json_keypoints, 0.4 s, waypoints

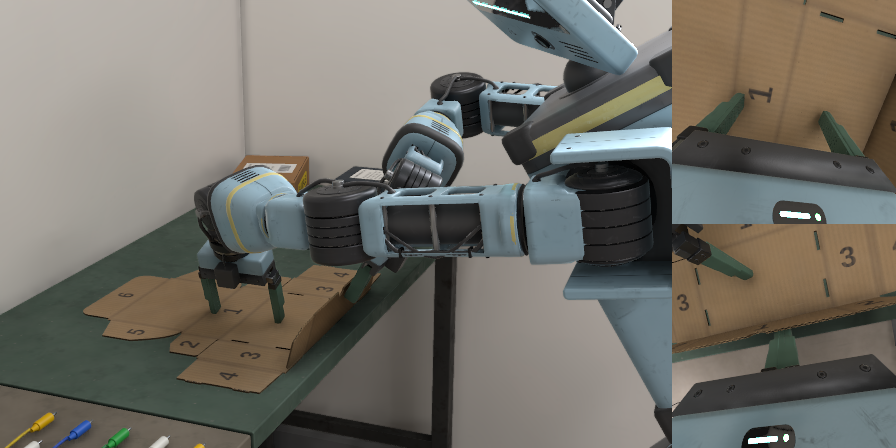R 488 -37 53, 46 -2 -89, -3 -100 0, 0. L 658 4 17, -1 -30 -95, -100 2 0, 105. Base. Camera -55 1475 680, 34 -89 -30, -94 -35 -1
{"right": {"points": [432.2, -35.3, 158.9, 488.2, -27.4, 52.6, 487.6, -47.4, 52.7]}, "left": {"points": [659.0, 40.7, 131.5, 596.0, 5.8, 17.1, 720.6, 3.2, 17.1]}, "base": [0.0, 0.0, 0.000]}

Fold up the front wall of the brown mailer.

{"right": {"points": [480.7, -37.1, 149.5, 536.4, -28.8, 43.1, 535.7, -49.4, 43.1]}, "left": {"points": [657.8, 39.5, 121.0, 593.6, 5.2, 6.9, 718.6, 1.6, 6.2]}, "base": [0.1, 0.3, 0.000]}
